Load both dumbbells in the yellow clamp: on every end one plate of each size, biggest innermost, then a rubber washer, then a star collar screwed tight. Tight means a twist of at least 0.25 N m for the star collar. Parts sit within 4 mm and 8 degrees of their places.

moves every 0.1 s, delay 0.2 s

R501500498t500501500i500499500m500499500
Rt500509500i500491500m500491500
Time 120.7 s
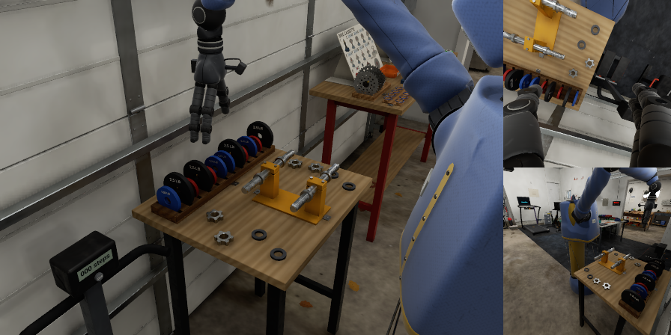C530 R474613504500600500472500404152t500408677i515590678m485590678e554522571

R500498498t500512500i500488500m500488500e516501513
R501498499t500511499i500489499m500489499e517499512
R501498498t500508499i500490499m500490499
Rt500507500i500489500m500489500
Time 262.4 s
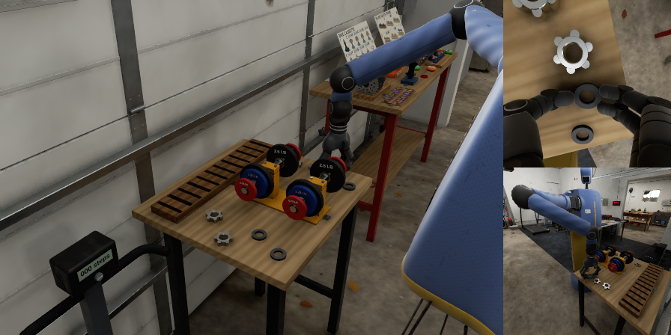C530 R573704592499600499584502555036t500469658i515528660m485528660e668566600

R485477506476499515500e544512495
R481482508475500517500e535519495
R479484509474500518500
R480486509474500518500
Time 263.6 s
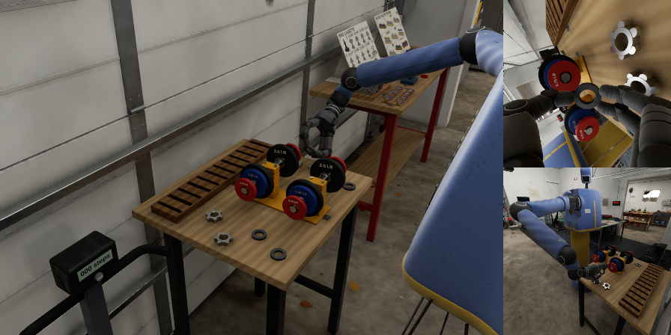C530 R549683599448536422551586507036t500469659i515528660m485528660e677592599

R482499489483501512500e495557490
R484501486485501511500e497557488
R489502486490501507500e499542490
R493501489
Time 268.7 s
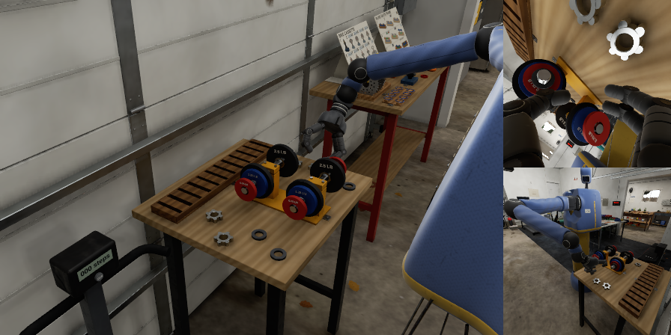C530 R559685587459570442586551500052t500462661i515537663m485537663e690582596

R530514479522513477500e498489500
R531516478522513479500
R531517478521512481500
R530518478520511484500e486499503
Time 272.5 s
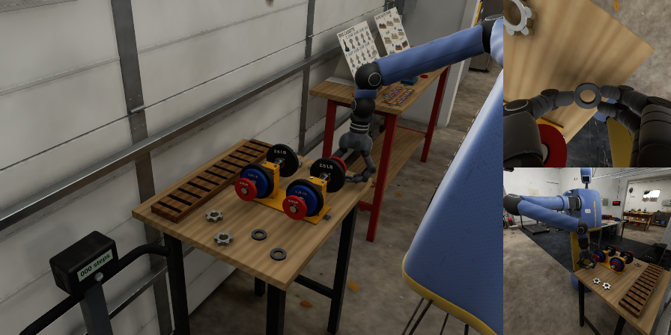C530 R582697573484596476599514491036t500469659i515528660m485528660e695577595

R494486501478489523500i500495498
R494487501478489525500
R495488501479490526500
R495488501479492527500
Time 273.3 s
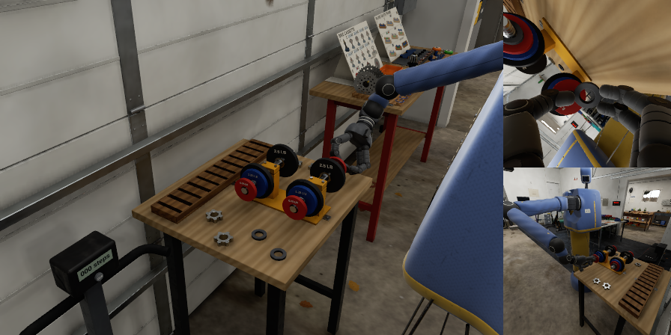C530 R577685573449541424569572493035t500470658i515528660m485527660e710589589

R494494495484498524500e493526499
R495497492487499520500e494532498
R495499490491500513500e498529496
R496500491e503522495
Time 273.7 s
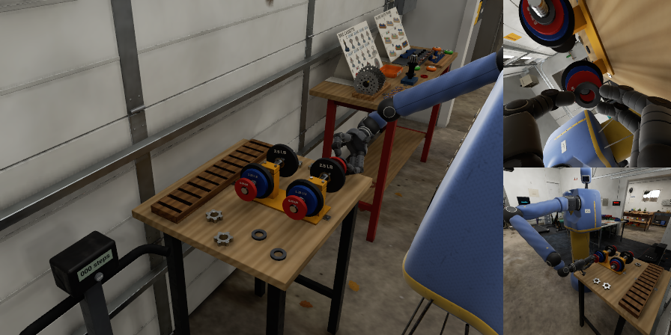C530 R574681572445506417543588478035t500470658i515528660m485527660e707596590

R495500491498501502500e503515496
R495500491
R496500493
R497500496
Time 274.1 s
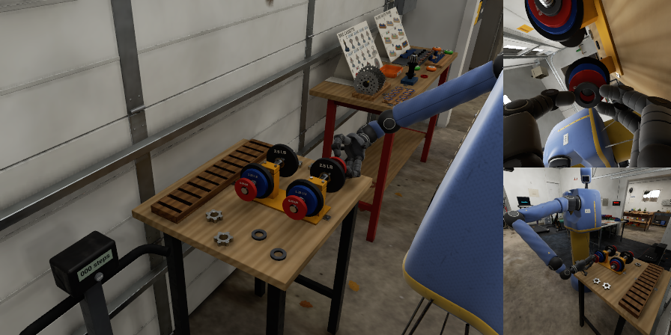C530 R573681569444500417538589475035t500470659i515528660m485527660e707600589

hold
hold
hold
R498502496497505502500
R497503494495509504500e516526488
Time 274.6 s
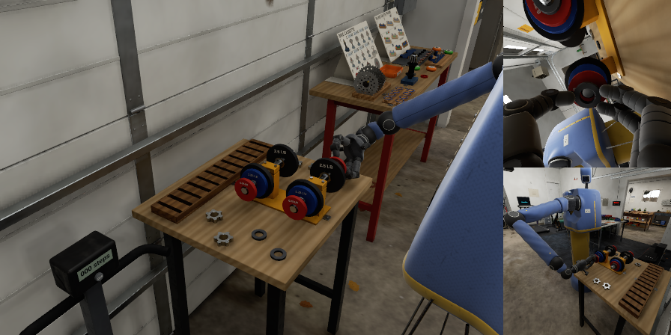C530 R572681568444500417538589474035t500470659i515528660m485527660e706601589

R498502493495508504500
R496499492
R494499491
R494500491499501500500
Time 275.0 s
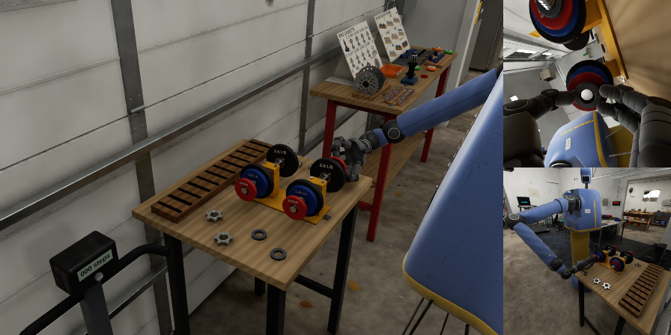C530 R571681566438493422532589467035t500470659i515528660m485527660e710606586

R496501493
hold
hold
R498500497i500495499m500498501
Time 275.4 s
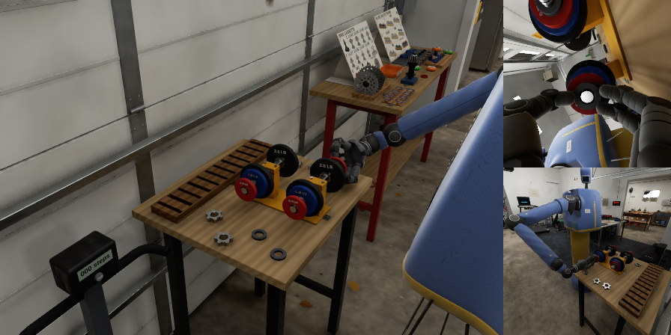C530 R569681564437493423531589466035t500469658i515528660m485525658e710607586

hold
R497500495
R494500491
R491500487
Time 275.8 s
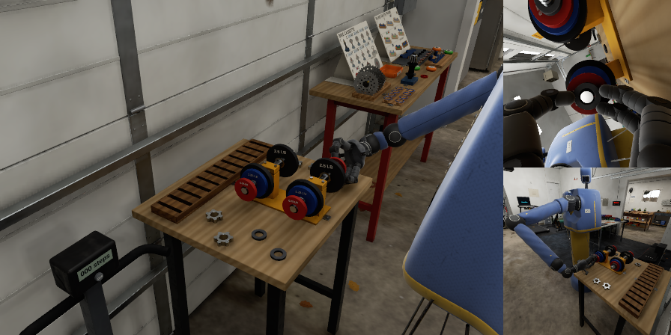C530 R569681564437492423531589466035t500469658i515528660m485526659e710607586

R490500485
R491500487
R493501491
R495501494t500504499i500497499m500498500
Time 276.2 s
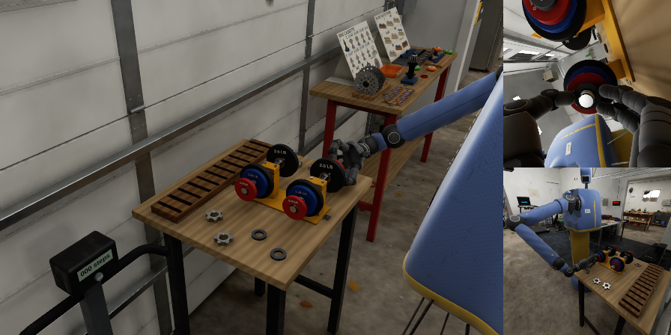C530 R566681560437492423531589466035t500470658i515528660m485526659e709608586

R496501495t500501500i500499500m500499500
R496500494t500499500i500502500m500501500
R496500495t500497500i500503500m500503500
Rt500496500i500505500m500505500
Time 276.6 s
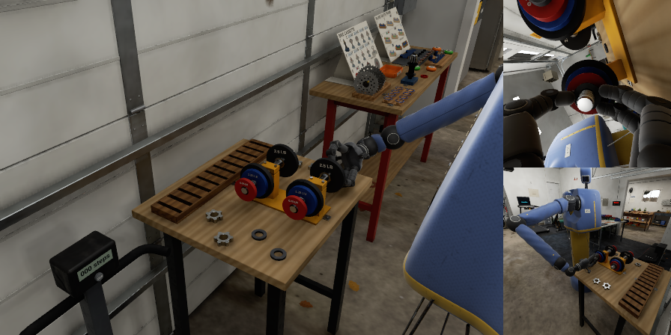C530 R566681558437492423531589466035t500469658i515527660m485526659e709608586

Rt500495500i500506500m500507500
Ri500506500m500508501
Ri500505500m500507501
Ri500504500m500506502
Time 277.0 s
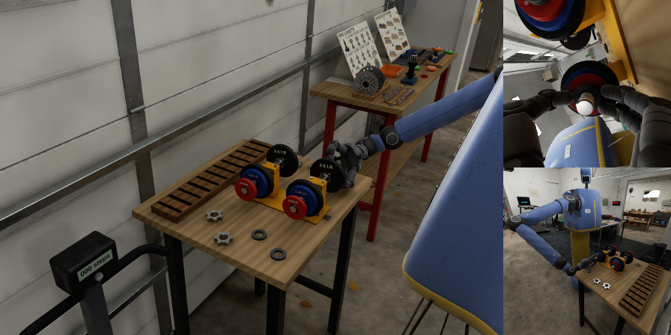C530 R565681558437493423531589466044t500465658i515532660m485531659e708608587

R501500501
R507500510t500501500
R512499517i500499500m500501501
R512495518m500498500
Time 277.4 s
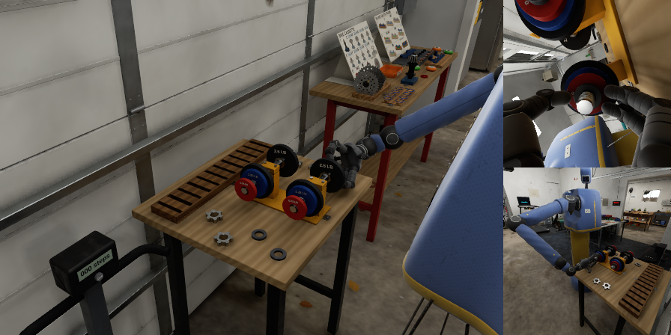C530 R565681559437493423531589466051t500463658i515536660m485537660e709608586

R511488517
R513478520m500497499
R515472522
R514473520m500499500
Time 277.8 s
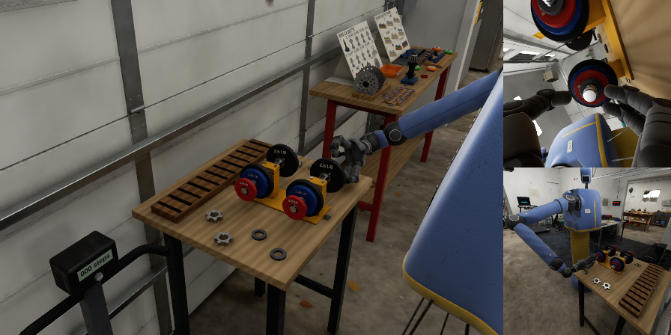C530 R571678566437493423531589466049t500464658i515535660m485536660e714605585

R509481513
R503491506
R499497501
hold
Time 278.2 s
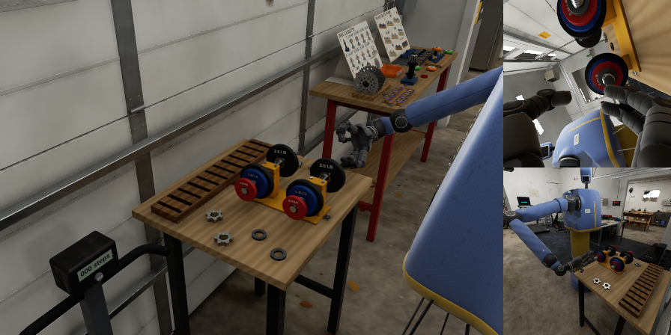C530 R576669574437493423531589466048t500464658i515535660m485535660e718600584

hold
Rt500499502i500500502m500501501
Rt500490510i500509509m500511509
Rt500475518i500530518m500530518
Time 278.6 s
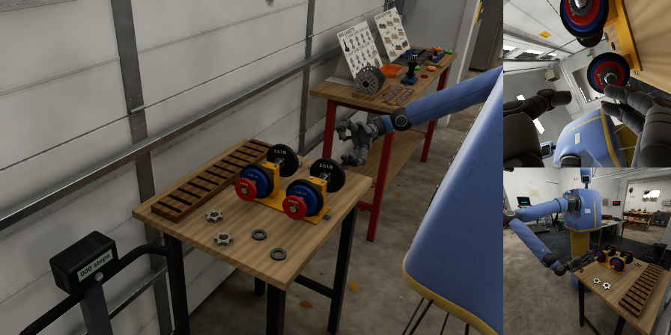C530 R576669574437493423531589466049t500464659i515535660m485535660e718601584

Rt500459517i500545516m500545516
Rt500460509i500539509m500538509
Rt500475502
Rt500485498i500510499m500510499
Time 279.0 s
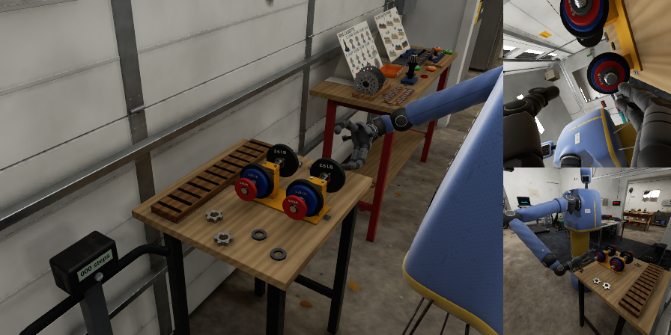C530 R576669574437493423531589466132t500424679i515579679m485579679e718601584

Rt500492498i500506499m500506499
hold
hold
R494502505503500499500t500507500i500493500m500493500
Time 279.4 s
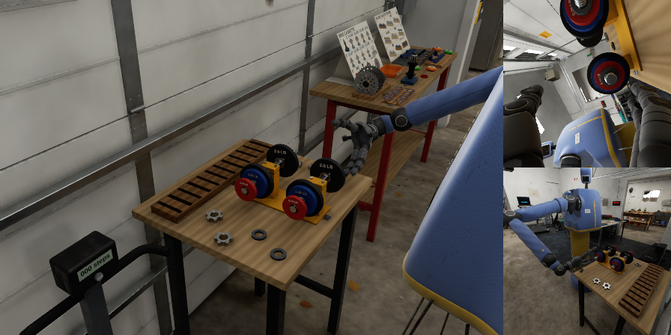C530 R576669574437493423531589466152t500409677i515590678m485590678e718601584

R487504512506500497500t500512500i500488500m500488500
R482505515510500494500t500512500i500489500m500489500
R483507515512500492500t500509499i500489499m500490499e484486509
R484507515514500491500t500507500i500489500m500489500e485486508
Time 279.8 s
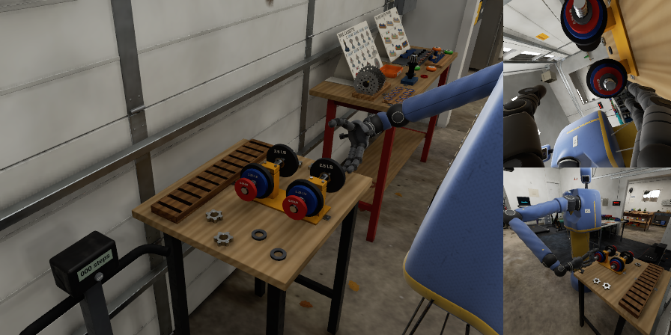C530 R572671579437501423535589472137t500419677i515579678m485579679e714598586

R483509517518499489500t500506500i500489500m500489500e480485510
R480509519522499486500t500506500i500488500m500489500e476481511
R479508519524499485500t500506500i500488500m500489500e473476512
R480509517524498484500t500507500i500488500m500489500e469474511
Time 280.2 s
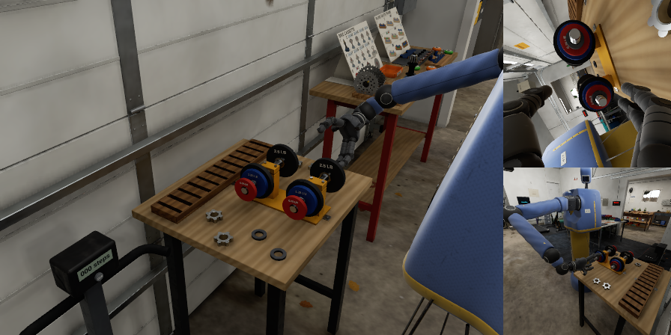C530 R565675587439528426548587493116t500428677i515566678m485567678e706591591

R482509516524498484500t500508500i500488500m500489500
R482508515525497484500t500509500i500488500m500489500
R483507514525497483500t500509500i500488500m500488500
R483507513525497483500t500509500i500489500m500488500
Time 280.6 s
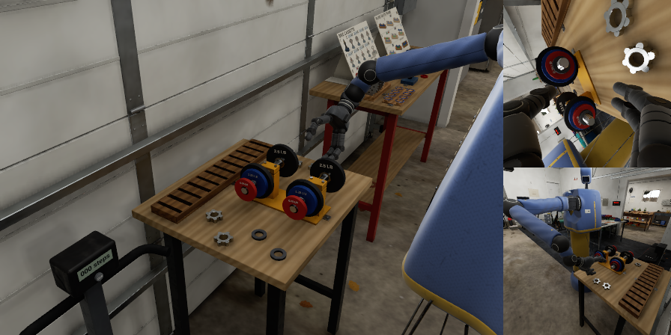C530 R559679594448558437564575517096t500436677i515553678m485555678e697583594

R484508512525497483500t500509500i500495500m500495500
R484508511524497483500t500509500i500496500m500495500
R482510510524497482500t500511500m500496500
R480512511524497482500t500500499i500499500m500499500e439477503
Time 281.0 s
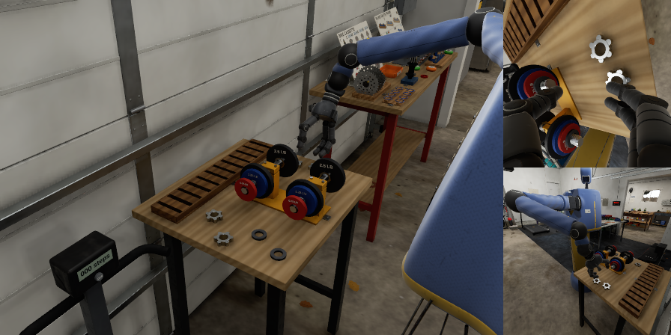C530 R552684602470588463578545543072t500448677i515542678m485544678e675570599

R478514512523497483500t500503499i500496499m500495499
R477516514521498484500t500504500i500499500m500499500
R481517511516498488500t500505500m500499500
R489515506510499493500t500505500
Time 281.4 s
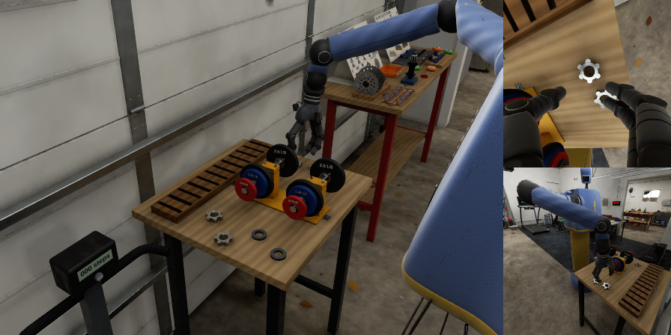C530 R544690608493599491583511555063t500453676i515539678m485539678e647561600

R497511501505500497500t500502500i500498500m500498500
R500507499t500504499i500496499m500496499
Rt500501500i500501500m500501500
Ri500502500m500502500
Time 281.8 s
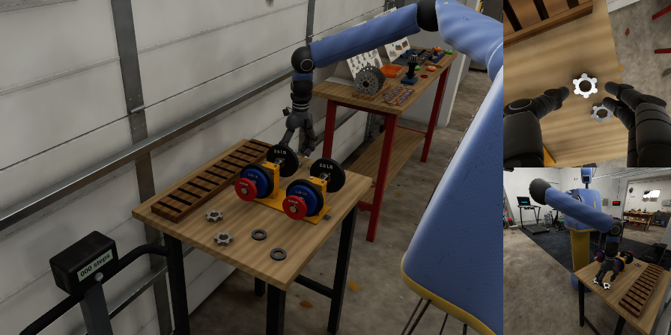C530 R542694611500600499583501556059t500457676i515539678m485539678e638561599

hold
R499501498
hold
hold
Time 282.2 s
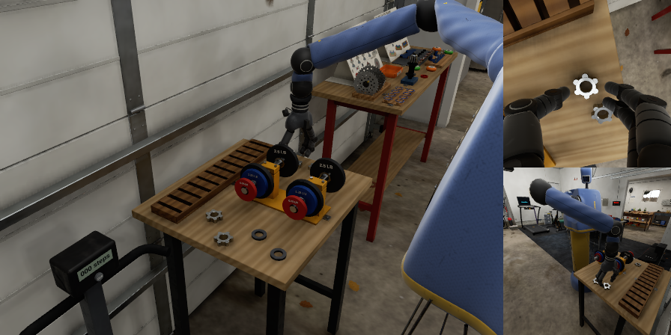C530 R541694611500600500582500557059t500458676i515540678m485540678e637561599

hold
hold
R499509499500494500500
R499517500500489500500
R499519500500490499500
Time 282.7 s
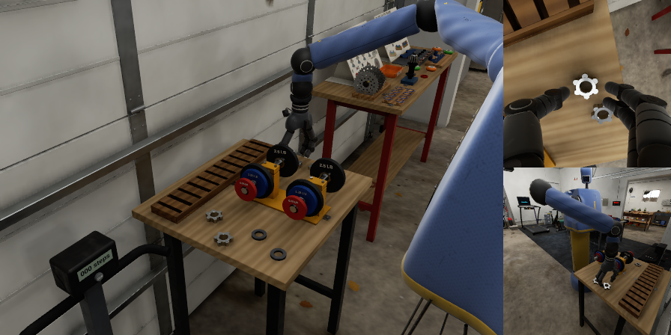C530 R541696611500600500581501559059t500458676i515540678m485540678e636562599

R499513500501494500500t500504500i500496500m500496500
R499508498501497500500i500495500m500495500
R500504498t500504500
Rt500504500i500495500m500495500
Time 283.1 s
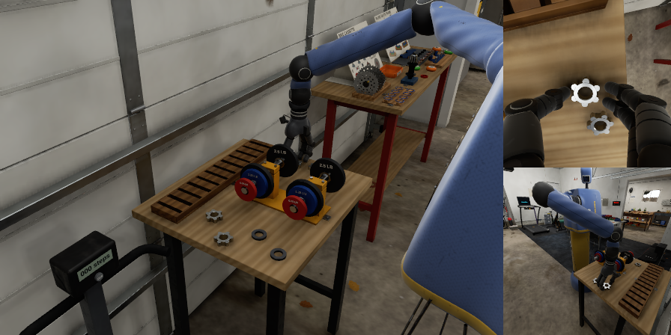C530 R541702611500600500574500567054t500461676i515537678m485537678e634564599

R500501498t500505500i500495500m500495500
Ri500495500m500495500
Rt500499500i500495500m500495500
Rt500504499i500497499m500497499
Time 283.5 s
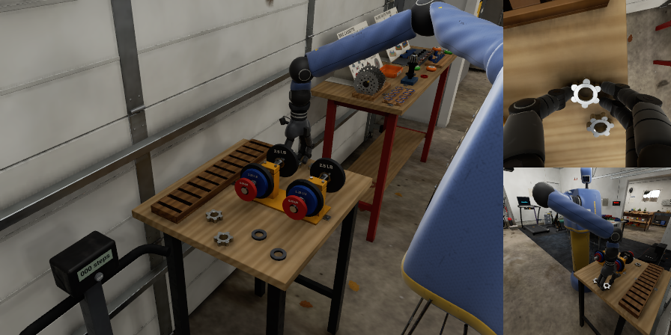C530 R541702611500600500574500567046t500465676i515533678m485533678e634565599

Rt500513497i500492498m500492498
Rt500521494i500487496m500487496
Rt500522493i500485496m500485496
R500499499t500522493i500484495m500483495
R500494499
R500488498499500501500i500483496
R500484497494501504500
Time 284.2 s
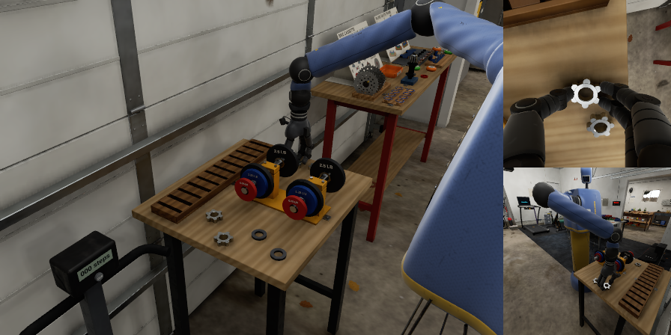C530 R541702611500600500574500567041t500467676i515531678m485531678e634564599

R501484496488503508500
R503484497481504512500
R504486496477505514500
R504488497474505515500
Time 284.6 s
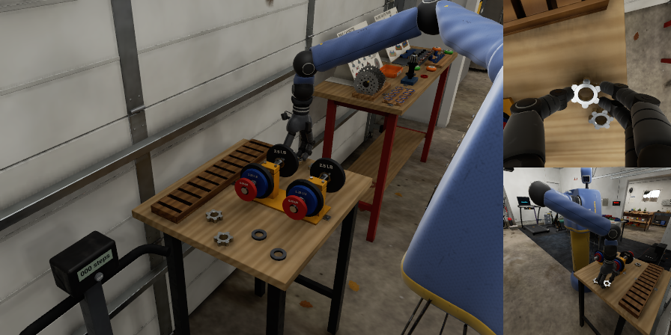C530 R541696610493599489575513565041t500467676i515531678m485531678e646565600

R502489496474505515500e541527502
R501492496473505514500
R501493495473505514500
R502495494473504514500
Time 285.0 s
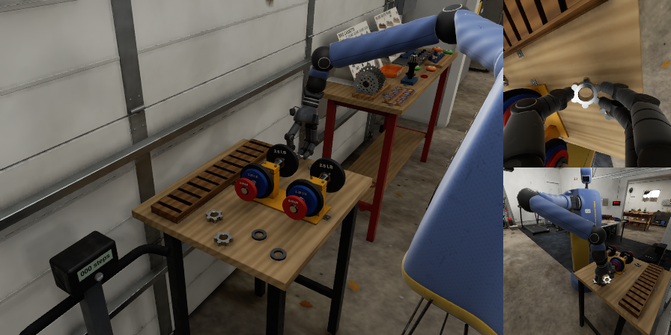C530 R542691608472586458573548549041t500467676i515531678m485531678e660574601

R502495493473504514500
R501495491472504514500
R501495490472503513500
R500494488472502513500
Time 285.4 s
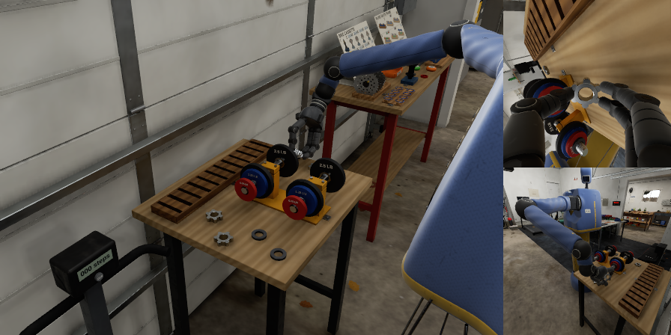C530 R542688606457562435565572525041t500467676i515531678m485531678e666584600

R499494486472502513500
R500494484473502511500
R499494483476501510500
R496496484484501507500
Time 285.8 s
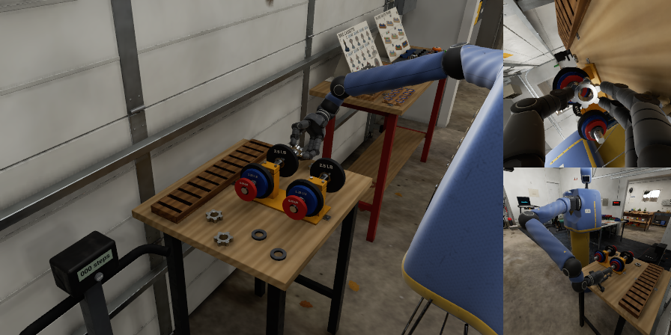C530 R541684602446525420551586493041t500467676i515531678m485531678e669602598

R494499486492501504500
R495500490
hold
R499500497
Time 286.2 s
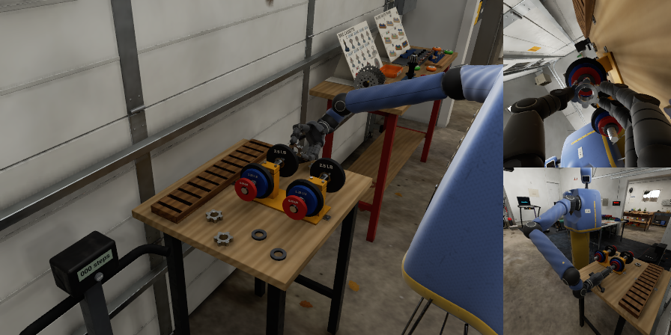C530 R540682596444501417542586472041t500467676i515531678m485531678e671618594

hold
R500500497
hold
hold
hold
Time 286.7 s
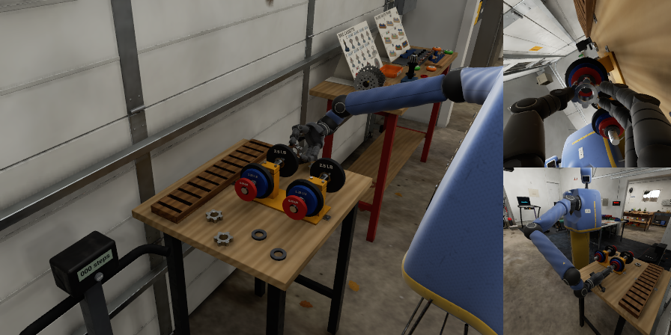C530 R540682595444500417542586472041t500467676i515531678m485531678e671618594

hold
hold
R500500497
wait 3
R497500494
R495500491
R494500489
R495499491
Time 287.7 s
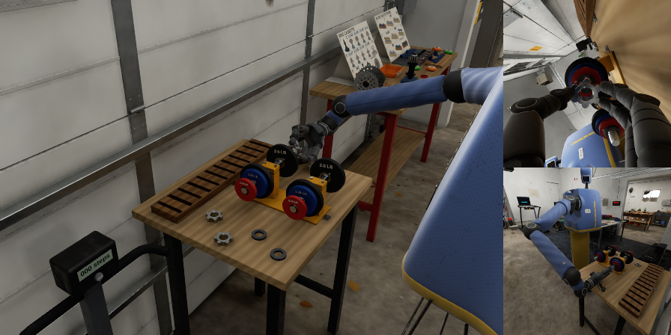C530 R539682594444500417542586472041t500467676i515531678m485531678e671619594

R497499494
R499500496
hold
hold
R499500496495500493500
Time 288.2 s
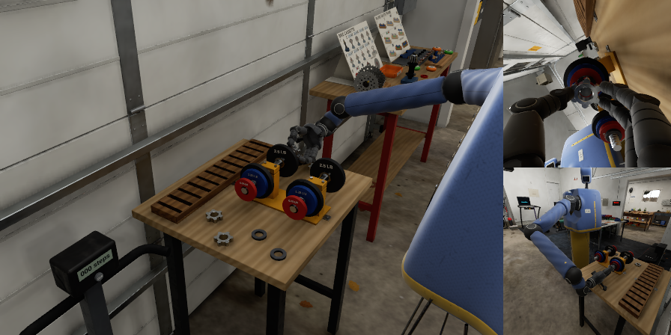C530 R537682592444500417542586472041t500467676i515531678m485531677e672620593

R499499496489500484500
R499499495482500474500
R499499495477500466500
R499499495474500462500
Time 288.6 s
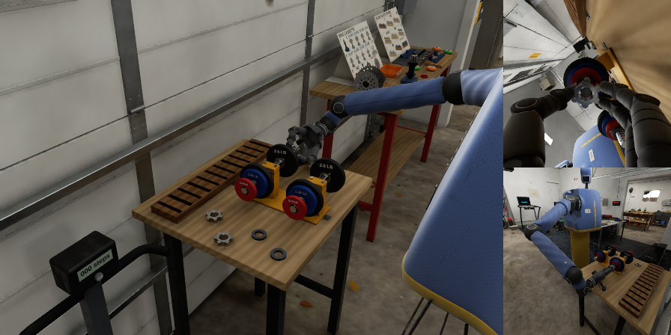C530 R538682592444501417558571461041t500467676i515531678m485531677e671621593

R499499494473500460500
R498499493472500459500
R498499492472500459500
R498499492473499460500
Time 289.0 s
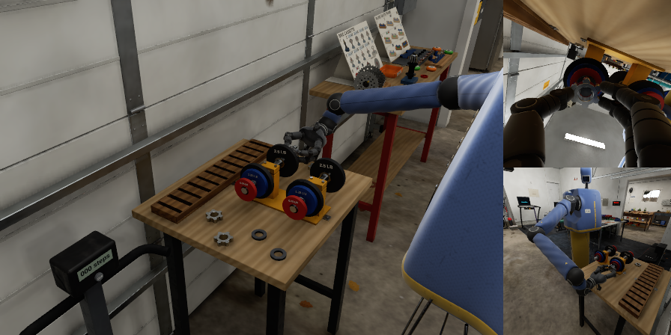C530 R538681592444500417582511444041t500467676i515531678m485531677e667626592

R498499492474499461500e484494502
R498499493474500461500e489492505
R499499494474500461500e492489505
R499499495475500462500e492487505
